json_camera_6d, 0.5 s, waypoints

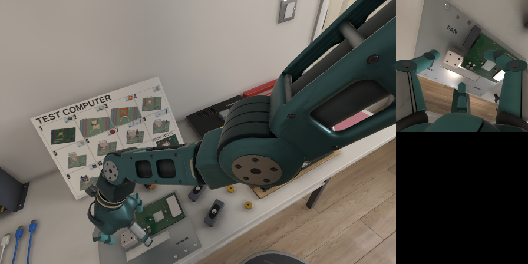R -176 262 512, 13 73 67, 89 -38 24, 97, tips 0 -57 152, 49 28 152, -49 28 153. Base. Camera 559, -13 -73 -67
{"arm": {"position": [-0.176, 0.262, 0.512], "rotation": [-0.430, -0.567, 0.703, 0.894, -0.377, 0.243], "gripper": 0.097, "thumb": [0.000, -0.057, 0.152], "index": [0.049, 0.028, 0.152], "middle": [-0.049, 0.028, 0.153]}, "base": [0.000, 0.000, 0.000]}

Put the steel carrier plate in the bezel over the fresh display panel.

{"arm": {"position": [-0.174, 0.280, 0.525], "rotation": [-0.430, -0.566, 0.703, 0.894, -0.377, 0.243], "gripper": 0.081, "thumb": [0.000, -0.048, 0.153], "index": [0.042, 0.023, 0.152], "middle": [-0.042, 0.025, 0.153]}, "base": [0.000, 0.000, 0.000]}
